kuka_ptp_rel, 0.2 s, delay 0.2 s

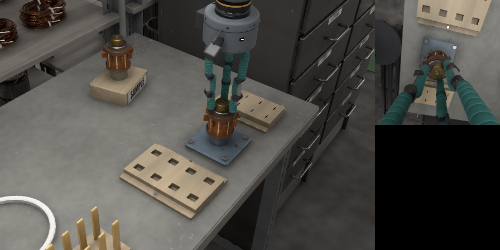R joints -33 29 31 101 -16 57 30, 564 108 118, 0 -1 -100, 66 76 -1, 37. Torso joints 735. Camera 247 849 689, 37 -69 -62, -86 -50 4

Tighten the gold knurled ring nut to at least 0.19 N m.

PTP_REL {A1 -0.15, A2 0.14, A3 -0.12, A4 0.26, A5 -0.01, A6 -0.36, A7 0.05}
GRIP(0.0)
